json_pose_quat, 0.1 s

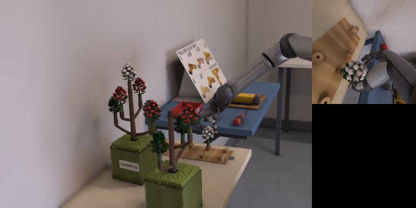R 510 -400 96, -8 -21 -97, 93 -37 0, 58, tips 12 4 105, 20 75 105, 5 75 106, -8 34 56. Base. Camera 216 1068 705, 31 -90 -31, -95 -31 -6
{"arm": {"position": [0.510, -0.400, 0.096], "rotation": [0.063, 0.822, 0.558, -0.092], "gripper": 0.058, "thumb": [0.012, 0.004, 0.105], "index": [0.020, 0.075, 0.105], "middle": [0.005, 0.075, 0.106], "ring": [-0.008, 0.034, 0.056]}, "base": [0.000, 0.000, 0.000]}

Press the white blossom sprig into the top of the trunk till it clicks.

{"arm": {"position": [0.511, -0.400, 0.085], "rotation": [0.064, 0.822, 0.558, -0.092], "thumb": [0.013, 0.004, 0.105]}}
